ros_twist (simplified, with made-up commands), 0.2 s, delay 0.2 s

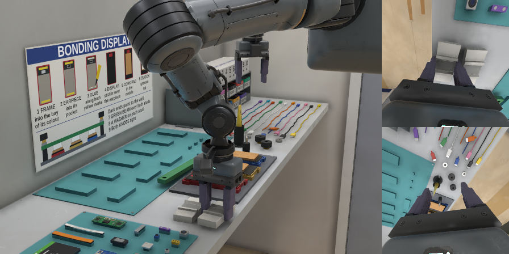R 352 -320 199, 0 0 -100, -81 -59 1, 74. L 229 269 14, 0 0 -100, 100 -7 0, 43. Base. Camera -133 1186 476, 40 -87 -27, -91 -42 0

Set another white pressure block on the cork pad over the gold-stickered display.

right_twist: {linear: {x: 0.000, y: 0.000, z: 0.000}, angular: {x: 0.00, y: 0.00, z: 0.00}}
right_gripper: {position: 0.074}
left_twist: {linear: {x: 0.112, y: -0.037, z: 0.135}, angular: {x: -0.01, y: 0.00, z: -0.37}}
left_gripper: {position: 0.037}
cmd_vel: {linear: {x: 0.000, y: 0.000}, angular: {z: 0.00}}
